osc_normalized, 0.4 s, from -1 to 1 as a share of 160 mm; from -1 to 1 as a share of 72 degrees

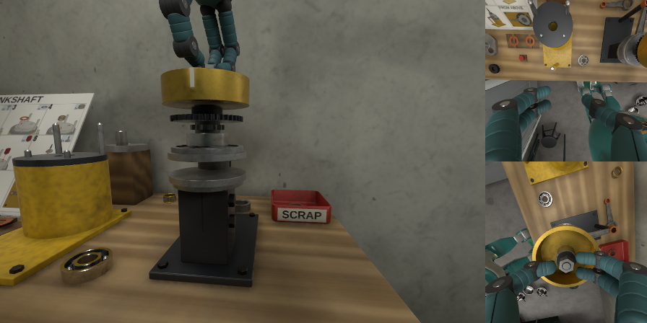R 458 13 239, 1 0 -100, 92 -39 1, 25, tips 0 -22 129, 12 21 131, -12 20 130. L 417 251 312, 1 0 -100, -23 -97 -1, 46, tips 0 32 145, 12 -31 146, -12 -31 146. Base. Head -5 8. Camera 188 -8 170, 99 -9 -14, -9 -100 0

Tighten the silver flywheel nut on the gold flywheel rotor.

[-0.001, -0.001, 0.000, -0.005, 0.001, 0.665, 0.60, 0.000, 0.000, 0.000, 0.000, 0.000, 0.000, 0.000, 0.000, 0.000, 0.000, 0.000, 0.000, 0.000, 0.000, 0.000, 0.27, 0.000, 0.000, 0.000, 0.000, 0.000, 0.000, 0.000, 0.000, 0.000, 0.000, 0.000, 0.000, 0.000, 0.000]
